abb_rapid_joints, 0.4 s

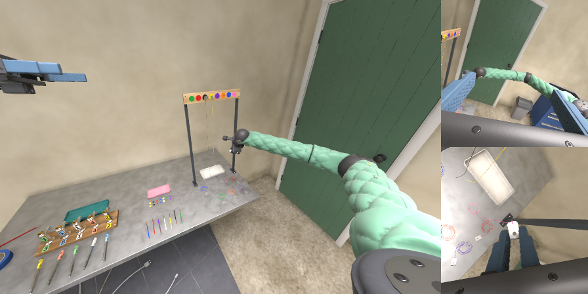R joints 62 60 -67 98 -130 63 -29, 903 -451 315, 61 -5 -79, 74 -32 59, 15. L joints 58 35 -13 115 -61 69 -5, 645 139 819, -2 -100 -7, -98 0 22, 110. Torso joints 841. Camera 142 -43 846, 79 -33 -51, -39 -92 0
T_ROB_R: MoveAbsJ [62.5,60.2,-66.8,98.5,-130.1,62.6,-28.7], vmax, fine, tool0;
T_ROB_R: g_MoveTo 14.6;
T_ROB_L: MoveAbsJ [58.1,35.0,-13.4,114.9,-61.4,69.4,-5.2], vmax, fine, tool0;
T_ROB_L: g_MoveTo 110.0;
Set_torso [841.3];

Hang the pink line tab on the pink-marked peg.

T_ROB_R: MoveAbsJ [67.2,63.4,-68.8,101.9,-128.6,61.3,-45.7], vmax, fine, tool0;
T_ROB_R: g_MoveTo 9.6;
T_ROB_L: MoveAbsJ [58.2,35.0,-13.5,114.9,-61.4,69.4,-5.2], vmax, fine, tool0;
